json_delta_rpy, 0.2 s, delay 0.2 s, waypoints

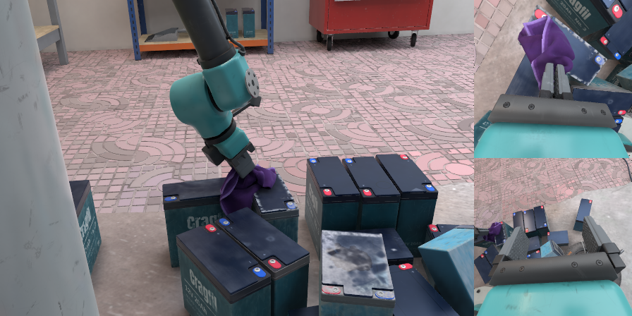R 625 -359 526, 84 34 -43, 40 -92 5, 94. L 613 135 222, 43 -23 -87, -47 -88 1, 5. Camera -81 -256 622, 78 46 -43, 49 -87 -3

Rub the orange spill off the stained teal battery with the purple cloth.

{"right": {"position": {"x": 0.1, "y": 0.0, "z": 0.0}}, "left": {"position": {"x": 0.0, "y": -0.2, "z": 0.1}, "rotation": {"roll": 0.0, "pitch": 0.7, "yaw": -0.4}, "grip": 0.35}}
